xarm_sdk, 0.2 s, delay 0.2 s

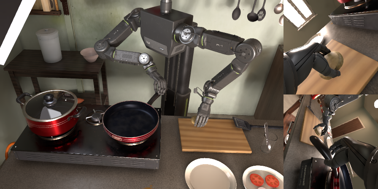R 260 185 195, 32 28 -91, -23 95 21, 25, tips 13 21 104, 18 59 106, 3 57 105, -10 53 102, -23 55 92. L 170 402 72, 11 -13 -99, -86 -50 -3, 56, tips 13 -3 105, 18 -72 105, 3 -72 105, -11 -69 102, -23 -68 91. Camera 1070 956 972, -54 -61 -58, -75 66 0
right.set_servo_cartesian([260.4, 185.1, 195.2, 166.8, 21.5, -171.3])
right.set_gripper_position(262)
right.move_thumb(13.1, 20.8, 104.4)
right.move_index(18.0, 59.1, 105.7)
right.move_middle(3.2, 57.4, 105.0)
right.move_ring(-10.4, 52.6, 102.3)
right.move_little(-23.2, 54.9, 91.7)
left.set_servo_cartesian([169.7, 401.6, 71.7, -178.5, -9.7, -60.1])
left.set_gripper_position(590)
left.move_thumb(13.2, -3.4, 104.6)
left.move_index(17.8, -71.6, 105.3)
left.move_middle(2.8, -72.3, 105.3)
left.move_ring(-10.6, -68.9, 102.2)
left.move_little(-22.9, -68.3, 91.3)

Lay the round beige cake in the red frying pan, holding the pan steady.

right.set_servo_cartesian([260.4, 185.3, 195.3, 166.9, 21.5, -171.3])
right.set_gripper_position(104)
right.move_thumb(13.2, 31.6, 102.2)
right.move_index(17.8, 51.9, 104.3)
right.move_middle(3.4, 54.4, 104.0)
right.move_ring(-10.4, 53.2, 102.3)
right.move_little(-23.3, 55.2, 91.9)
left.set_servo_cartesian([173.4, 400.1, 79.5, -178.5, -9.9, -60.1])
left.set_gripper_position(426)
left.move_thumb(12.3, -9.4, 104.6)
left.move_index(17.8, -68.6, 105.3)
left.move_middle(3.8, -71.3, 105.3)
left.move_ring(-10.6, -66.5, 101.9)
left.move_little(-22.8, -68.3, 91.4)
